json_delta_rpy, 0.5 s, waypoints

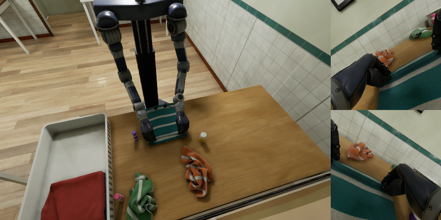R 610 -94 833, 52 17 -83, 85 0 53, 0, tips 16 39 125, 21 53 126, 3 51 125, -12 46 122, -27 49 109. L 611 86 832, 52 -17 -84, -85 0 -53, 0, tips 16 -38 124, 21 -53 126, 4 -50 125, -12 -47 122, -28 -49 109. Base. Camera 1045 -125 1733, -58 15 -80, 26 96 -1

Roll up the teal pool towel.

{"right": {"position": {"x": -3.7, "y": -1.0, "z": -1.6}, "rotation": {"roll": 0.2, "pitch": 11.8, "yaw": -0.1}, "thumb": {"thumb_x": 3.6, "thumb_y": 31.8, "thumb_z": -15.6}, "index": {"index_x": -1.4, "index_y": -20.4, "index_z": -9.3}, "middle": {"middle_x": 1.0, "middle_y": -8.0, "middle_z": -4.3}, "ring": {"ring_x": 0.0, "ring_y": 0.7, "ring_z": 0.0}, "little": {"little_x": 0.1, "little_y": 0.0, "little_z": 0.0}}, "left": {"position": {"x": -2.7, "y": 0.3, "z": -1.3}, "rotation": {"roll": -0.2, "pitch": 11.5, "yaw": -0.5}, "thumb": {"thumb_x": 2.7, "thumb_y": -30.1, "thumb_z": -14.3}, "index": {"index_x": -2.0, "index_y": 20.1, "index_z": -9.3}, "middle": {"middle_x": 1.0, "middle_y": 8.1, "middle_z": -4.5}, "ring": {"ring_x": 0.0, "ring_y": -0.7, "ring_z": 0.0}, "little": {"little_x": 0.2, "little_y": -0.8, "little_z": 0.0}}, "base": {"forward": -0.2, "left": 0.0, "turn_left": 0.0}}
